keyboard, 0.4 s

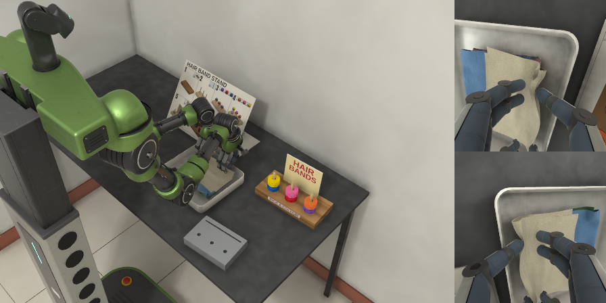R -8 1377 1362, -20 96 -22, -65 -29 -70, 17, tips 0 -18 146, 12 16 147, -12 16 147. L -98 1377 1444, -20 96 -22, 64 30 71, 15, tips 0 17 145, 12 -15 146, -12 -15 146. Base. Camera 2214, 0 69 73, 100 0 0

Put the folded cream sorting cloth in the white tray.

R> r11 w1 i3 l2 z11 thumb 0 -6 0 index 0 4 0 middle 0 4 0 L> r11 w1 i3 l2 z14 thumb 0 4 0 index 0 -4 0 middle 0 -5 0
